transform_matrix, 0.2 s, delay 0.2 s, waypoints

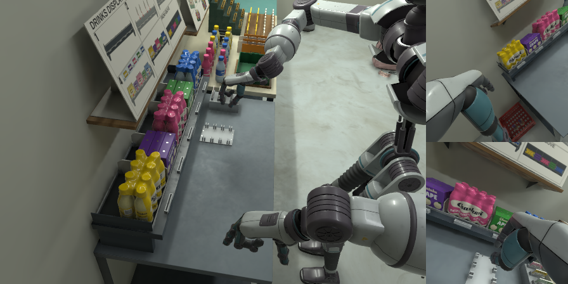R 637 -141 227, 21 12 -97, 97 -15 20, 5, tips 22 40 153, 24 76 155, 9 55 93. L 488 648 358, 0 1 -100, -99 17 0, 85, tips 21 14 152, 22 -130 152, 9 -54 93. Base. Camera 562 1095 1089, 8 -74 -67, -99 -15 5
right matrix: 0.119 0.970 0.214 0.637 0.982 -0.147 0.118 -0.141 0.146 0.196 -0.970 0.227; gripper: 0.005; thumb: 0.022 0.040 0.153; index: 0.024 0.076 0.155; middle: 0.009 0.055 0.093
left matrix: -0.172 -0.985 0.001 0.488 -0.985 0.172 0.010 0.648 -0.010 0.001 -1.000 0.358; gripper: 0.085; thumb: 0.021 0.014 0.152; index: 0.022 -0.130 0.152; middle: 0.009 -0.054 0.093
base: 0.000 0.000 0.000

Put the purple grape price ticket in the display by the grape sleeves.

right matrix: 0.139 0.959 0.248 0.625 0.982 -0.165 0.087 -0.241 0.124 0.231 -0.965 0.209; gripper: 0.006; thumb: 0.022 0.039 0.153
left matrix: -0.173 -0.985 -0.004 0.488 -0.985 0.173 0.008 0.647 -0.008 0.005 -1.000 0.357; gripper: 0.086; thumb: 0.022 0.014 0.152; middle: 0.009 -0.055 0.091
